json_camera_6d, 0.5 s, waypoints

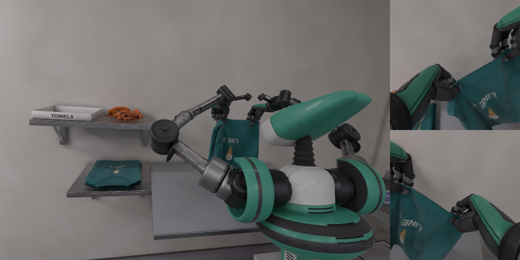R 293 -39 1110, -34 82 46, -23 -55 80, 3, tips 13 43 123, 25 58 126, 4 63 127, -12 57 120, -28 54 109. L 141 -45 1072, 3 82 57, 8 56 -82, 0, tips 23 -46 122, 15 -60 126, 4 -53 124, -12 -49 122, -28 -52 109. Base. Camera 1354, 9 -98 -19
{"right": {"position": [0.293, -0.039, 1.110], "rotation": [-0.912, -0.172, -0.373, -0.225, -0.550, 0.804], "gripper": 0.003, "thumb": [0.013, 0.043, 0.123], "index": [0.025, 0.058, 0.126], "middle": [0.004, 0.063, 0.127], "ring": [-0.012, 0.057, 0.120], "little": [-0.028, 0.054, 0.109]}, "left": {"position": [0.141, -0.045, 1.072], "rotation": [0.996, -0.072, 0.044, 0.077, 0.564, -0.822], "gripper": 0.000, "thumb": [0.023, -0.046, 0.122], "index": [0.015, -0.060, 0.126], "middle": [0.004, -0.053, 0.124], "ring": [-0.012, -0.049, 0.122], "little": [-0.028, -0.052, 0.109]}, "base": [0.000, 0.000, 0.000]}

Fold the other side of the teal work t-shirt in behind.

{"right": {"position": [0.290, -0.040, 1.109], "rotation": [-0.913, -0.169, -0.372, -0.226, -0.550, 0.804], "gripper": 0.000, "thumb": [0.019, 0.071, 0.109], "index": [0.020, 0.039, 0.118], "middle": [0.004, 0.050, 0.121], "ring": [-0.012, 0.057, 0.121], "little": [-0.027, 0.054, 0.109]}, "left": {"position": [0.139, -0.045, 1.071], "rotation": [0.996, -0.076, 0.044, 0.079, 0.564, -0.822], "gripper": 0.000, "thumb": [0.020, -0.071, 0.108], "index": [0.019, -0.037, 0.117], "middle": [0.004, -0.046, 0.121], "ring": [-0.012, -0.049, 0.122], "little": [-0.028, -0.052, 0.109]}, "base": [0.000, 0.000, 0.000]}
